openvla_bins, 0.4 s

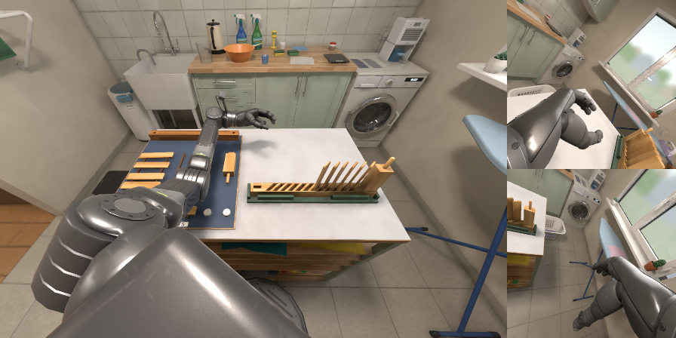R 543 200 107, 1 66 75, 59 -62 53, 96, tips 15 -12 123, 21 106 124, 4 106 125, -13 107 122, -28 104 102. L 63 -184 686, 83 50 -25, -55 63 -55, 39, tips 15 -20 125, 24 -74 126, 7 -74 126, -10 -40 66, -21 -39 59. Base. Head 36 48. Camera 1412, -1 -66 -75

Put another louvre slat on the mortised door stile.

128 128 128 128 128 128 255 128 128 128 128 128 128 128 128 128 128 128 128 128 128 128 109 93 66 140 89 149 106 128 128 128 128 128 128 128 128 128 128 128 128 128 128 128 128 128 128 128 128
